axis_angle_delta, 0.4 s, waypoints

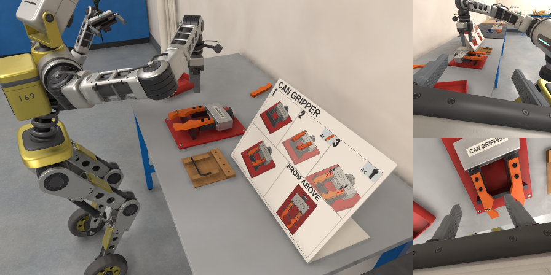R 455 -247 169, 0 0 -100, -30 -95 0, 74. L 316 222 273, 8 -99 -7, -96 -6 -26, 110. Base. Camera -14 -1098 657, 42 68 -60, 85 -52 0

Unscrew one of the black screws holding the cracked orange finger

right position: -0.1 0.2 -2.8; rotation: 0.00 0.00 -1.00 46.5; gripper: 1.5
left position: 0.0 0.0 0.0
base: 0.0 0.0 0.0
